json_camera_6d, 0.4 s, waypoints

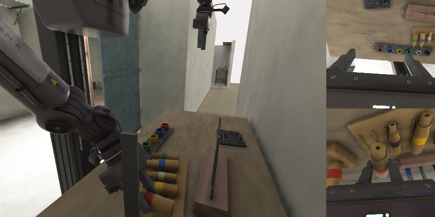R -32 209 372, 54 84 7, 37 -31 88, 32. L 177 -285 741, -2 96 28, -34 26 -90, 110. Base. Camera 379, 2 -96 -28
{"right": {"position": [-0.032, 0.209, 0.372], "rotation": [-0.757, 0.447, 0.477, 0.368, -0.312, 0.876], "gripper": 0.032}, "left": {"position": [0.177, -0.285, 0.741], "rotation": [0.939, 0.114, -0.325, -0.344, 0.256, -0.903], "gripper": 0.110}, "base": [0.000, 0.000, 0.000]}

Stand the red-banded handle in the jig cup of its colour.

{"right": {"position": [-0.022, 0.133, 0.468], "rotation": [-0.605, 0.154, 0.781, 0.575, -0.594, 0.563], "gripper": 0.000}, "left": {"position": [0.177, -0.285, 0.741], "rotation": [0.939, 0.113, -0.325, -0.344, 0.256, -0.903], "gripper": 0.110}, "base": [0.000, 0.000, 0.000]}
